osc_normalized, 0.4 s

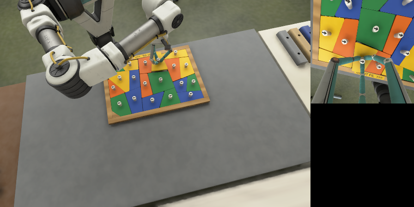R 393 131 43, 0 0 -100, -60 -80 0, 10, tips 0 -11 199, 10 6 199, -9 6 199. Base. Camera 807 -151 700, -33 19 -92, 58 82 -4

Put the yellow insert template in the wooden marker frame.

[0.006, 0.005, -0.030, -0.011, -0.042, -0.049, 1.00, 0.000, 0.000, 0.000, 0.000, -0.006, -0.006, 0.000, 0.000, 0.000, 0.000, 0.000, 0.000]
